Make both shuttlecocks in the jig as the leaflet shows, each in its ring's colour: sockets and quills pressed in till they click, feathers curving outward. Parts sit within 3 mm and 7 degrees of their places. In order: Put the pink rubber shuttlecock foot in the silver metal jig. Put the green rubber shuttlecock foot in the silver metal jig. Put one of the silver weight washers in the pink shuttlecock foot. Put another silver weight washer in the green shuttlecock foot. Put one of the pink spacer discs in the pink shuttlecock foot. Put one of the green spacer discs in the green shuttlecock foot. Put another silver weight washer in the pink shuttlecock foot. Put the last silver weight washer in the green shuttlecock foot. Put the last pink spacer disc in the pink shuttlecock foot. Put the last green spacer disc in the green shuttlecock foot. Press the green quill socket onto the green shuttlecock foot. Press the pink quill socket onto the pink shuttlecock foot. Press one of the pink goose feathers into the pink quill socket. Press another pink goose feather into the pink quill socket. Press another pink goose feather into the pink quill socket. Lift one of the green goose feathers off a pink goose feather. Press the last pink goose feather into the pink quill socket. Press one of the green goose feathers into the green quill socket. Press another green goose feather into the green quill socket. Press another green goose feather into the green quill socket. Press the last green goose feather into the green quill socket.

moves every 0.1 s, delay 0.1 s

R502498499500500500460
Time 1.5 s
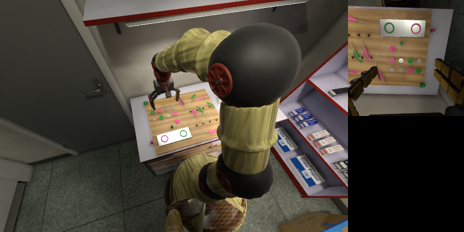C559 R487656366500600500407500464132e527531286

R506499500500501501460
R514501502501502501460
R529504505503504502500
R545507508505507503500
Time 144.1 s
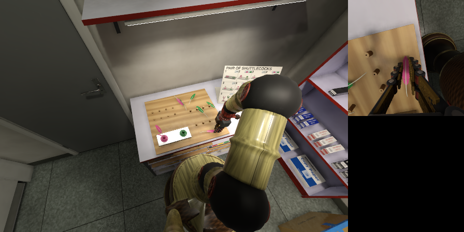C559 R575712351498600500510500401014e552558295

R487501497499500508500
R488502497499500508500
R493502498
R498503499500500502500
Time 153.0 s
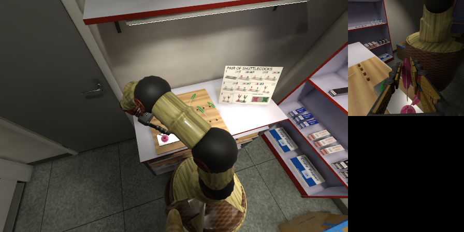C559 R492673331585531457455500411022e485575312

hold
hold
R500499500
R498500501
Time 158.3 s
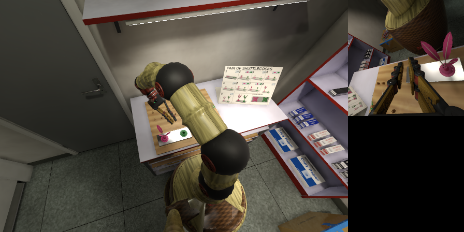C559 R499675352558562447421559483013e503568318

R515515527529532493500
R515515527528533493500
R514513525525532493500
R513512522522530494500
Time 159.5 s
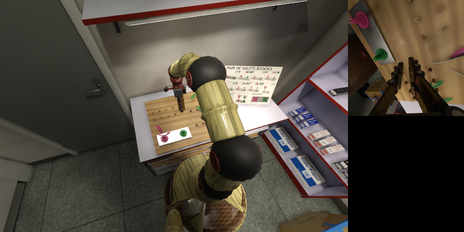C559 R515694384514595471521526594013e524566322

R514513526516541498500
R514514526516542498500
R514513526516541499500
R513514524514539500500
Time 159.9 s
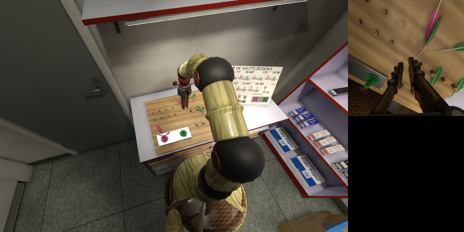C559 R520700395504599487571507570013e529567322

R511515520512534501500
R508518515509527501500
R505519509506517500500
R503517505504509500500
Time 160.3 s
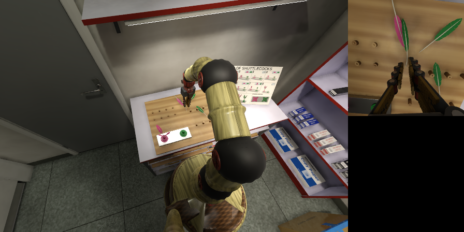C559 R524708402500600498593501537013e532571324

R501512501
R500507498501501500500
R500503498
hold
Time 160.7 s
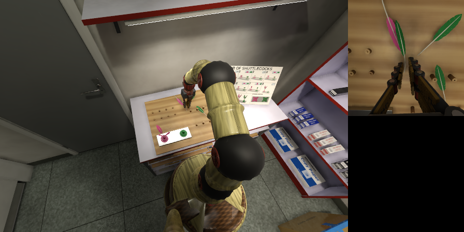C559 R524712403500600500594500534013e532572325

hold
R500498499
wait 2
R499498498
hold
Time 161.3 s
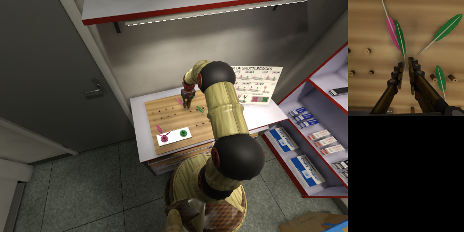C559 R524712402500600500594500534013e532572325

hold
hold
R499502499
R499505500500501500500
R499508499
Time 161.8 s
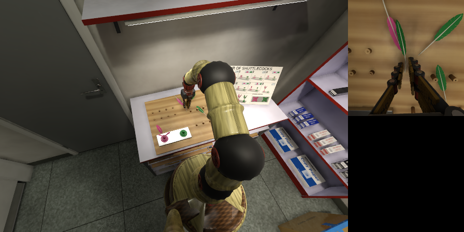C559 R523713402500600500594500534013e532573325

R500508500500501500500
R500507499
R501504499
hold
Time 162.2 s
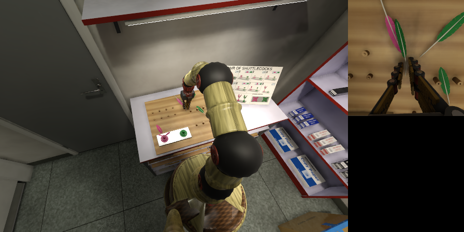C559 R523716403500600500594500533013e531575327

R500499499501500500494
R500499499500500500487
hold
hold
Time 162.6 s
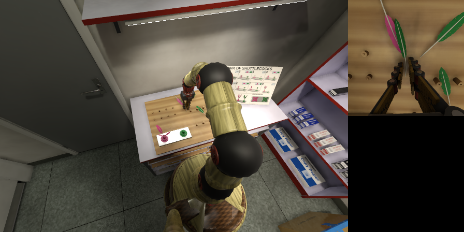C559 R523716403500600500594500533013e531575327

R500499499
hold
hold
hold
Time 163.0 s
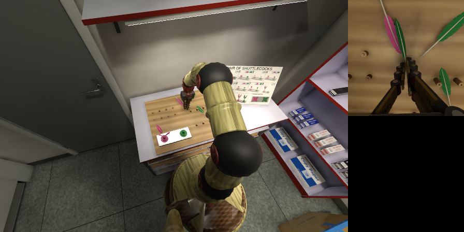C559 R523717403500600500594500533002e531575327

hold
hold
Re499509495
R500496499
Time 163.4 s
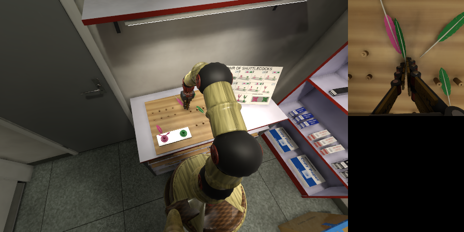C559 R523717403500600500594500533001e531576326

R500493499
R500488498
R500484499
R500483499
